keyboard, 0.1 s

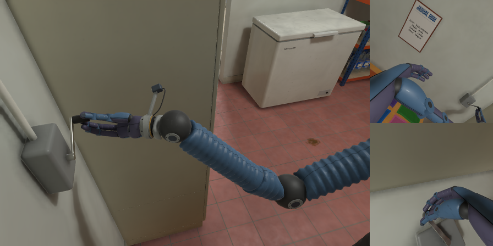R -265 398 461, -89 -40 -21, -45 73 51, 18, tips 14 27 145, 26 55 141, 6 66 142, -10 54 137. L 328 225 -63, -74 19 65, 66 -3 75, 116, tips 15 27 139, 23 -111 142, 6 -111 142, -11 -111 137. Camera 1662, -1 68 74, 100 2 0

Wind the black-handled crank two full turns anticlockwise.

R> d5 r14 s15 i12 j3 x15
